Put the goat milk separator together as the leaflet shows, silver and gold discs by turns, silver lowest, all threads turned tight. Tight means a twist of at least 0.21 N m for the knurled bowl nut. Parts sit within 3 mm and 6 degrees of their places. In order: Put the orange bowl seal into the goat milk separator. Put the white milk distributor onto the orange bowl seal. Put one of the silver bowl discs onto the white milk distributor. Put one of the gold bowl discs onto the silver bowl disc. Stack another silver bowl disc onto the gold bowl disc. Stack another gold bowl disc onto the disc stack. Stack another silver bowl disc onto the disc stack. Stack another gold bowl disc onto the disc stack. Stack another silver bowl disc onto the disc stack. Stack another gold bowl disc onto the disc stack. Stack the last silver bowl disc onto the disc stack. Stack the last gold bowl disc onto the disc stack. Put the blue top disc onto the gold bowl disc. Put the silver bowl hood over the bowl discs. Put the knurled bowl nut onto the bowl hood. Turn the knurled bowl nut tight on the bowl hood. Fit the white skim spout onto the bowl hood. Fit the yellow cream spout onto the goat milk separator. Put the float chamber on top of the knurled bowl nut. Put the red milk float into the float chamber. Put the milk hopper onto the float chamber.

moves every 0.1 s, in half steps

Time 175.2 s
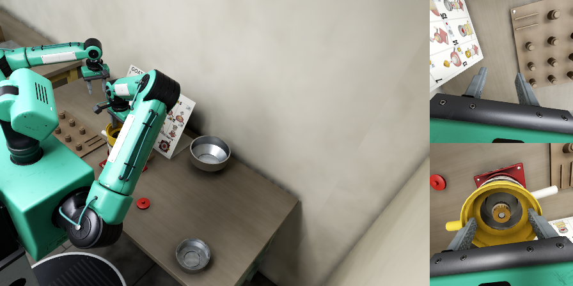C543 R438745511500600500425500566089e482642443 L400744573500600500413500450050e314703541

hold
hold
hold
R502498498
R504498497
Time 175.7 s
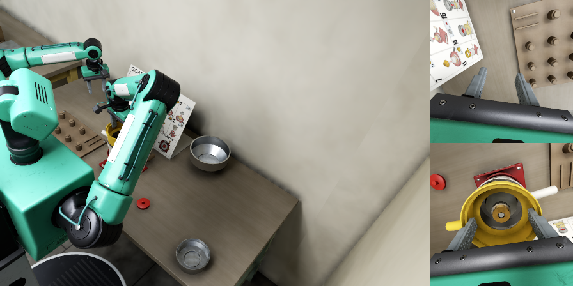C543 R439745511500600500425500566089e482642443 L400744573500600500413500450050e314703541

hold
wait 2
R500500498
R500504498500502500500
R499508496
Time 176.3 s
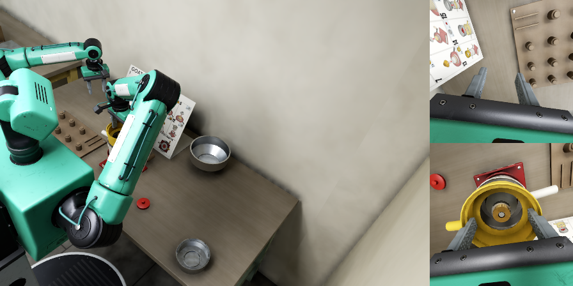C543 R439746511500600500425500566089e482642443 L400744573500600500413500450050e314703541

R501512496
R501512496
R500510498
R500506498
